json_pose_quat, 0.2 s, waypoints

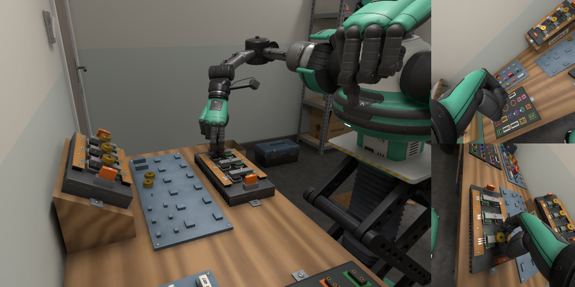R 430 -196 68, 0 -1 -100, 57 82 -1, 14, tips 7 35 122, 25 66 125, 5 61 124, -10 42 56, -22 42 51. L 432 242 305, 0 0 -100, -100 1 0, 0, tips 21 -44 81, 17 -48 125, 6 -43 74, -10 -40 66, -22 -38 60. Base. Camera 736 500 387, -36 -85 -38, -92 39 0
{"right": {"position": [0.430, -0.196, 0.068], "rotation": [0.000, -0.297, -0.955, 0.006], "gripper": 0.014, "thumb": [0.007, 0.035, 0.122], "index": [0.025, 0.066, 0.125], "middle": [0.005, 0.061, 0.124], "ring": [-0.010, 0.042, 0.056], "little": [-0.022, 0.042, 0.051]}, "left": {"position": [0.432, 0.242, 0.305], "rotation": [0.001, -0.702, 0.712, -0.001], "gripper": 0.000, "thumb": [0.021, -0.044, 0.081], "index": [0.017, -0.048, 0.125], "middle": [0.006, -0.043, 0.074], "ring": [-0.010, -0.040, 0.066], "little": [-0.022, -0.038, 0.060]}, "base": [0.000, 0.000, 0.000]}

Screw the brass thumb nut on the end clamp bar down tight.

{"right": {"position": [0.427, -0.195, 0.069], "rotation": [0.002, -0.297, -0.955, 0.007], "gripper": 0.016, "thumb": [0.008, 0.033, 0.122], "index": [0.026, 0.068, 0.125], "middle": [0.005, 0.062, 0.124], "little": [-0.021, 0.041, 0.052]}, "left": {"position": [0.431, 0.243, 0.306], "thumb": [0.021, -0.044, 0.080]}}
